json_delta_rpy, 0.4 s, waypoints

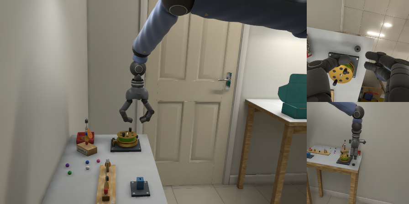R 594 -811 89, 0 1 -100, -99 15 0, 36, tips 0 -30 159, 15 28 160, -15 28 160. Base. Camera 1007 335 505, -39 -89 -25, -92 39 5

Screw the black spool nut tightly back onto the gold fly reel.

{"arm": {"position": {"x": 0.2, "y": -0.3, "z": -58.2}, "rotation": {"roll": -0.2, "pitch": -0.1, "yaw": 0.0}, "thumb": {"thumb_x": 0.0, "thumb_y": 0.9, "thumb_z": -0.5}, "index": {"index_x": 0.0, "index_y": 0.4, "index_z": 0.2}, "middle": {"middle_x": 0.0, "middle_y": 0.4, "middle_z": 0.2}}}
